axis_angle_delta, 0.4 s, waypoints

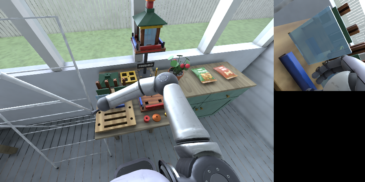R 503 34 854, -2 -17 -98, 100 -7 0, 19, tips 13 24 105, 20 56 105, 5 55 105, -8 34 55. Base. Head -15 51. Camera 124 -21 1440, 61 -17 -78, -27 -96 0

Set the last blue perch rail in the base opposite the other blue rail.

position: 0.1 0.0 -1.5; rotation: -0.13 -0.77 -0.62 0.6; gripper: 1.9; thumb: 0.0 0.0 0.0; index: 0.1 -0.1 0.1; middle: 0.0 0.0 0.0; ring: 0.0 0.0 0.0
base: 0.0 0.0 0.0
